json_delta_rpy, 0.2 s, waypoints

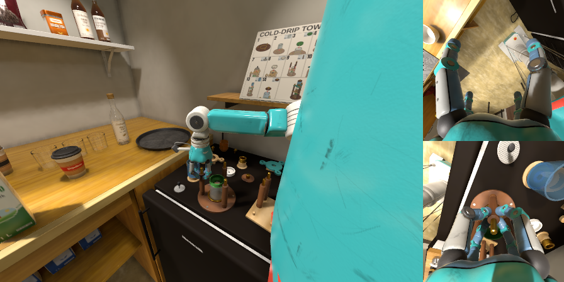R 382 -417 109, 1 -1 -100, -28 -96 1, 16, tips 0 -14 123, 14 0 123, 0 16 123, -16 0 123. L 478 103 428, 0 0 -100, 0 -100 0, 126, tips 0 73 123, 73 0 123, 0 -73 123, -73 0 123. Base. Head -58 25. Camera 125 -78 445, 48 -77 -42, -85 -53 0

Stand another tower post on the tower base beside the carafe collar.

{"right": {"position": {"x": -0.1, "y": 0.6, "z": -4.8}, "grip": 0.01, "thumb": {"thumb_x": 0.0, "thumb_y": 6.3, "thumb_z": -3.5}, "index": {"index_x": -10.0, "index_y": 0.0, "index_z": -4.9}, "middle": {"middle_x": -2.0, "middle_y": -10.0, "middle_z": -5.0}, "ring": {"ring_x": 10.1, "ring_y": 0.0, "ring_z": -4.7}}, "left": {"position": {"x": 0.2, "y": 0.1, "z": 0.0}}, "base": {"forward": -0.1, "left": 0.0, "turn_left": 0.0}}
